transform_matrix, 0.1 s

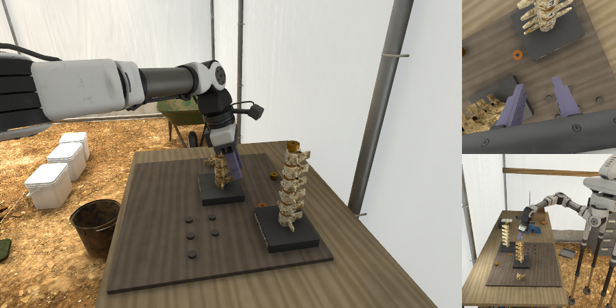R 735 -325 161, 20 -22 -96, -75 -66 0, 39. Base. Camera 293 -732 502, 64 62 -45, 70 -72 0
matrix: 0.626 -0.755 0.196 0.735 -0.722 -0.656 -0.220 -0.325 0.295 -0.004 -0.956 0.161; gripper: 0.039
base: 0.000 0.000 0.000

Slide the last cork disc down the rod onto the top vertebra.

matrix: 0.500 -0.853 0.150 0.742 -0.817 -0.522 -0.244 -0.329 0.287 -0.001 -0.958 0.149
